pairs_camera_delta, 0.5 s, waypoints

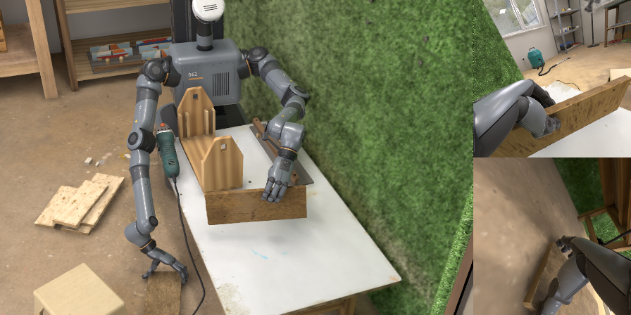R -269 462 2244, -2 98 20, 100 2 -3, 96, tips 15 -33 109, 31 122 112, 6 124 113, -19 120 113. L 98 124 1944, -37 82 44, 5 -45 89, 10, tips 17 -32 124, 25 -58 124, 6 -57 124, -13 -57 121. Base. Camera 1711, 1 -81 -59

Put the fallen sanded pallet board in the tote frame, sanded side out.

R: position x=+2 y=+1 z=+3 rotation rx=+0.0 ry=+0.2 rz=-0.9 thumb thumb_x=+1 thumb_y=+8 thumb_z=+5 index index_x=+1 index_y=-1 index_z=+1 middle middle_x=+0 middle_y=+0 middle_z=+1 ring ring_x=+0 ring_y=-1 ring_z=+0 | L: position x=+0 y=+0 z=-1 rotation rx=+0.0 ry=-0.1 rz=+0.1 grip=-10 thumb thumb_x=+5 thumb_y=-36 thumb_z=-16 index index_x=-2 index_y=+20 index_z=-10 middle middle_x=+0 middle_y=+16 middle_z=-9 ring ring_x=+0 ring_y=+2 ring_z=-1 | base forward=+0 left=+0 turn_left=+0.0
